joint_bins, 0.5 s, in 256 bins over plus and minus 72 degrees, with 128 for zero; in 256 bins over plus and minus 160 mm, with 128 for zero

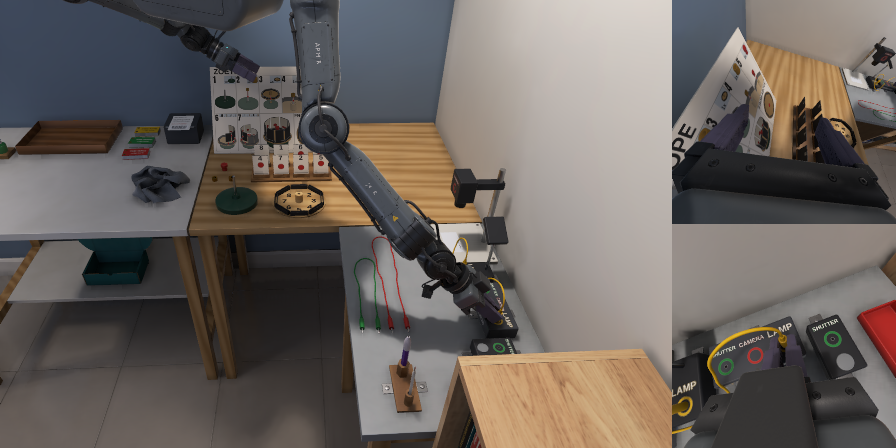R joints -24 10 66 49 -14 0 23, -12 -741 59, 26 -68 -69, -94 -35 0, 10. L joints 0 65 -38 107 -23 12 -138, 398 217 293, 39 -76 -52, -85 -51 10, 94. Torso joints 689. Base. Camera -847 -777 897, 69 37 -62, 49 -87 2

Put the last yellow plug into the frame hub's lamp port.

128 128 128 128 128 128 128 1 128 128 128 128 128 128 128 255 128 128 128 128
